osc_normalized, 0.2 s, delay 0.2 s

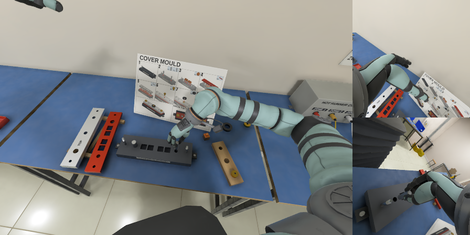R 387 -114 93, 1 8 -100, -17 98 8, 5, tips 13 29 105, 21 47 105, 6 47 105. L 461 99 510, 41 -75 -52, -86 -51 7, 81, tips 13 10 103, 18 -89 104, 3 -89 105. Base. Head -16 45. Camera 128 -22 580, 60 -19 -78, -27 -96 3

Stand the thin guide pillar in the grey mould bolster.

[-0.001, 0.002, -0.027, -0.003, -0.002, 0.008, 1.00, 0.000, 0.000, 0.000, 0.000, 0.000, 0.000, 0.000, 0.000, 0.000, 0.000, 0.000, 0.000, 0.000, 0.000, 0.000, -1.00, 0.000, 0.000, 0.000, 0.000, 0.000, 0.000, 0.000, 0.000, 0.000, 0.000, 0.000, 0.000, 0.000, 0.000]
